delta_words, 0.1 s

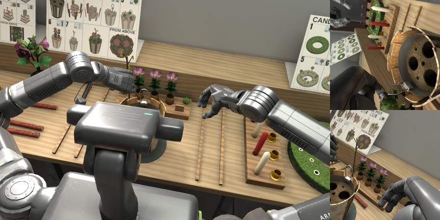R 160 620 591, -37 92 11, -11 -17 98, 26, tips 15 26 124, 24 67 125, 6 67 125, -10 40 66, -22 40 59. L -99 674 731, 11 75 65, -97 -5 22, 17, tips 15 -24 124, 15 -67 126, 7 -45 63, -10 -43 56, -22 -42 51. Base. Camera 1796, 4 73 68, 100 -6 0

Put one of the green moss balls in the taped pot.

R right 0t500499500i500500500m500501500r500500500l500500500 L right 40 down 7 near 21 tipaway 1 ccw 5 tipright 3 close 16t501490498i501510498m500500500r500500500l501500500 B500500500
